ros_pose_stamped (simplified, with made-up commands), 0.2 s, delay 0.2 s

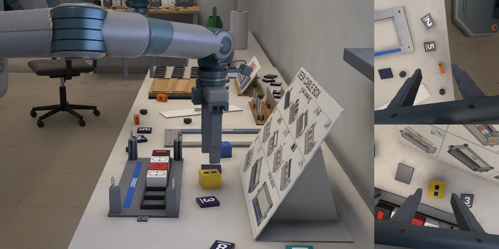R 711 -113 84, 0 0 -100, 32 -95 0, 67. L 445 340 177, 0 0 -100, -99 -11 0, 70. Base. Camera 819 -1407 533, -12 95 -28, 99 13 0
right_pose: {position: {x: 0.7110, y: -0.1130, z: 0.0835}, orientation: {x: 0.987, y: 0.163, z: -0.001, w: 0.000}}
right_gripper: {position: 0.0669}
left_pose: {position: {x: 0.4445, y: 0.3397, z: 0.1770}, orientation: {x: 0.744, y: -0.668, z: 0.001, w: 0.001}}
left_gripper: {position: 0.0699}
base: {forward: 0.0000, left: 0.0000, turn_left: 0.000}

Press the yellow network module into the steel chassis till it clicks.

right_pose: {position: {x: 0.7107, y: -0.1122, z: 0.0715}, orientation: {x: 0.987, y: 0.163, z: -0.001, w: 0.000}}
left_pose: {position: {x: 0.4445, y: 0.3383, z: 0.1768}, orientation: {x: 0.744, y: -0.668, z: 0.000, w: 0.001}}
